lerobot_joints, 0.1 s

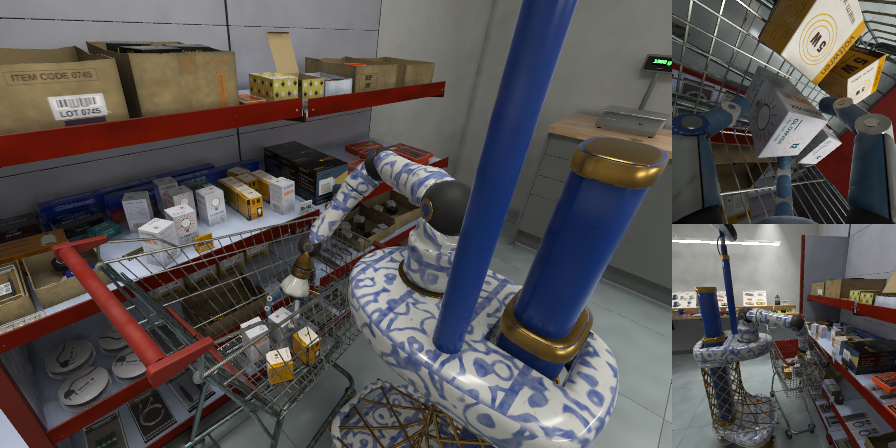R joints 31 90 39 97 -63 19 -58, 451 131 590, -4 44 -90, -9 89 44, 89, tips 0 -52 147, 45 26 147, -45 26 147. Torso joints 541. Base. Camera -211 607 1413, 60 -62 -50, -70 -71 5
{"j1.pos": 31.4, "j2.pos": 90.5, "j3.pos": 38.8, "j4.pos": 96.8, "j5.pos": -62.8, "j6.pos": 18.8, "j7.pos": -58.3, "grip.pos": 62, "thumb_x.pos": 0.0, "thumb_y.pos": -52.4, "thumb_z.pos": 146.8, "index_x.pos": 45.1, "index_y.pos": 26.2, "index_z.pos": 146.9, "middle_x.pos": -45.5, "middle_y.pos": 26.0, "middle_z.pos": 146.8, "t1.pos": 540.9, "forward.pos": 0.0, "left.pos": 0.0, "turn_left.pos": 0.0}

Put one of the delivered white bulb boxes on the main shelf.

{"j1.pos": 30.5, "j2.pos": 91.1, "j3.pos": 38.0, "j4.pos": 96.0, "j5.pos": -62.7, "j6.pos": 17.9, "j7.pos": -58.3, "grip.pos": 49, "thumb_x.pos": 0.0, "thumb_y.pos": -42.2, "thumb_z.pos": 146.7, "index_x.pos": 35.1, "index_y.pos": 20.1, "index_z.pos": 146.9, "middle_x.pos": -35.5, "middle_y.pos": 20.0, "middle_z.pos": 146.9, "t1.pos": 543.4, "forward.pos": 0.1, "left.pos": -0.1, "turn_left.pos": 0.0}
